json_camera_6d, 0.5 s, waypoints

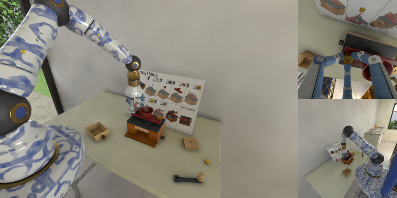R -77 59 738, -2 89 46, 77 31 -56, 22, tips 0 -18 145, 18 10 145, -16 10 144. Base. Camera 530, 3 -88 -47
{"arm": {"position": [-0.077, 0.059, 0.738], "rotation": [0.640, -0.345, 0.687, 0.768, 0.311, -0.559], "gripper": 0.022, "thumb": [0.000, -0.018, 0.145], "index": [0.018, 0.010, 0.145], "middle": [-0.016, 0.010, 0.144]}, "base": [0.000, 0.000, 0.000]}

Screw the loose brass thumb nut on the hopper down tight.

{"arm": {"position": [-0.077, 0.059, 0.738], "rotation": [0.128, -0.459, 0.879, 0.992, 0.080, -0.102], "gripper": 0.004, "thumb": [0.000, -0.005, 0.138], "index": [-0.001, -0.002, 0.134], "middle": [0.002, -0.001, 0.134]}, "base": [0.000, 0.000, -0.001]}
